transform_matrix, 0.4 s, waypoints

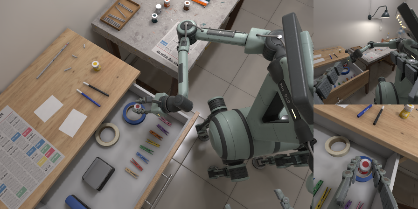R 623 -165 142, 67 -34 -66, -46 -89 0, 30. L 378 253 447, 8 -99 -7, -96 -10 25, 116. Camera 612 197 1065, -7 -36 -93, -98 19 0
right matrix: 0.588 -0.458 0.667 0.623 -0.302 -0.889 -0.344 -0.165 0.751 0.001 -0.661 0.142; gripper: 0.030
left matrix: 0.253 -0.964 0.081 0.378 -0.048 -0.096 -0.994 0.253 0.966 0.248 -0.070 0.447; gripper: 0.116

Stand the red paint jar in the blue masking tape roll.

right matrix: 0.579 -0.487 0.654 0.626 -0.327 -0.873 -0.361 -0.166 0.747 -0.004 -0.665 0.105; gripper: 0.024
left matrix: 0.253 -0.964 0.080 0.378 -0.047 -0.095 -0.994 0.253 0.966 0.248 -0.070 0.447
